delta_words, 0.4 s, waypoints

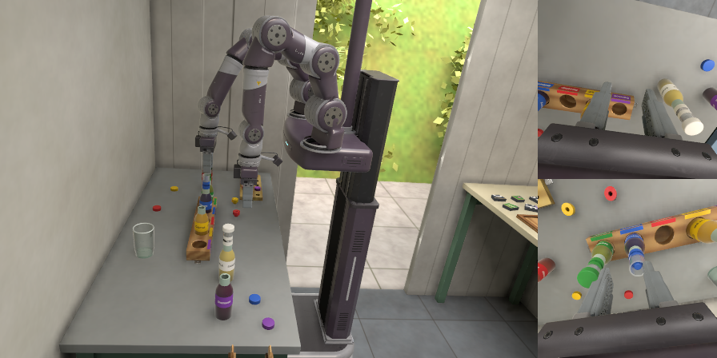R -182 535 1338, 0 100 1, 2 1 -100, 43. L -25 541 1098, 0 100 0, 6 0 -100, 44. Base. Camera 744, 3 39 92, 100 -8 0

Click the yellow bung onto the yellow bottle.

R right 40 up 5 away 132 cw 19 L left 21 down 51 away 136 tipaway 0 B500500500
